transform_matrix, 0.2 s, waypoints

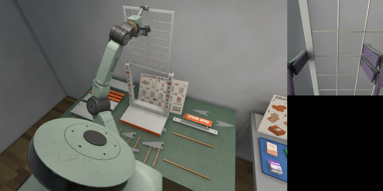R 837 145 1532, 100 -9 -1, -1 -1 -100, 101. Base. Camera 58 -198 1796, 64 31 -70, 42 -91 -2
matrix: -0.090 -0.010 0.996 0.837 -0.996 -0.013 -0.090 0.145 0.014 -1.000 -0.009 1.532; gripper: 0.101
base: 0.000 0.000 0.000

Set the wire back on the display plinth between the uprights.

matrix: -0.038 0.004 0.999 0.843 -0.999 -0.002 -0.038 0.135 0.002 -1.000 0.004 1.533; gripper: 0.088
